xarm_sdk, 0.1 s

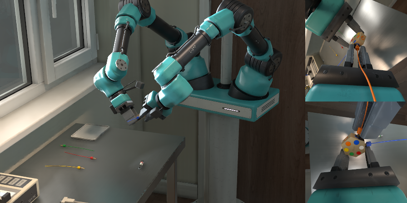R 712 -9 897, -1 64 -77, 86 39 32, 44. L 710 47 929, 0 -76 -64, -56 53 -63, 15. Camera 2128 1088 1611, -77 -55 -34, -57 82 -2
right.set_servo_cartesian([711.5, -8.7, 897.4, 157.6, -33.7, 127.3])
right.set_gripper_position(402)
left.set_servo_cartesian([710.0, 46.6, 929.4, -135.5, -25.3, -156.2])
left.set_gripper_position(137)

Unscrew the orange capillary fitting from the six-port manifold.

right.set_servo_cartesian([711.5, -8.7, 897.5, 157.6, -33.7, 127.3])
right.set_gripper_position(312)
left.set_servo_cartesian([712.2, 42.7, 934.2, -130.5, -5.6, -174.9])
